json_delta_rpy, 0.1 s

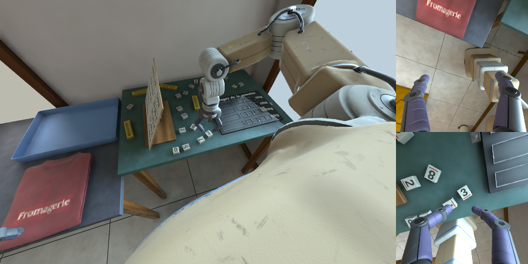R 331 -329 933, 0 -2 -100, -66 -75 2, 38, tips 0 -27 146, 0 27 147. L 286 292 1127, 0 0 -100, 0 -100 0, 126, tips 0 75 146, 0 -74 147. Base. Head -40 54. Camera 73 -48 1431, 45 -38 -81, -64 -77 0

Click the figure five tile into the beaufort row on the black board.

{"right": {"position": {"x": 5.1, "y": 25.3, "z": -5.0}, "rotation": {"roll": 0.2, "pitch": -0.1, "yaw": 4.9}}}
